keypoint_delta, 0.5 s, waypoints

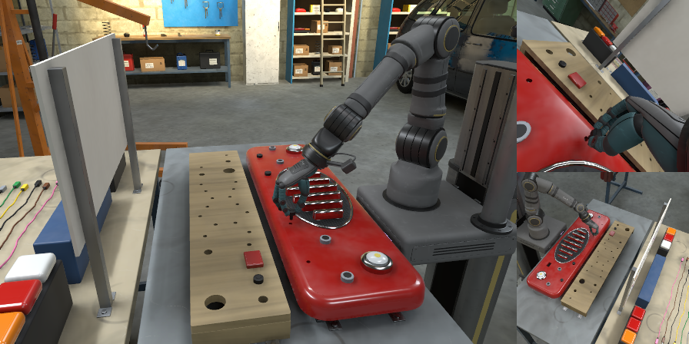R 72 417 732, 0 100 0, -99 0 -16, 12, tips 13 25 105, 18 49 106, 4 49 105. Base. Camera 1374, 0 41 91, 100 0 0

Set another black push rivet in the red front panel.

R499506499488501499512501503t500511497i500491497m500496499 B500500500
